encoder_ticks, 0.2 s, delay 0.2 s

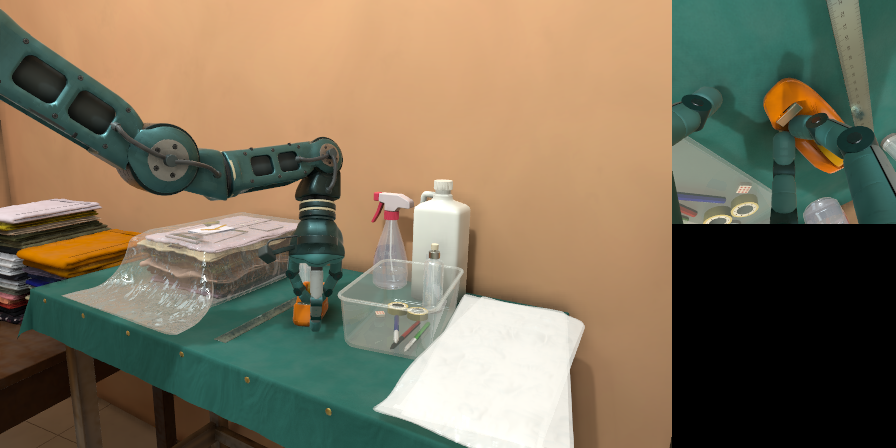R joints 18 46 48 -19 -108 -59, 584 -160 45, 21 20 -96, 77 57 29, 38, tips 0 -63 152, 12 7 153, -4 2 150. Torso joints 628. Camera -76 -643 351, 81 54 -21, 55 -83 0
2252,2575,2593,1832,816,1372,38,0,-63,152,12,7,153,-4,2,150,628

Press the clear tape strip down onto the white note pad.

2252,2576,2597,1830,809,1370,33,0,-64,152,9,5,152,-4,2,150,628
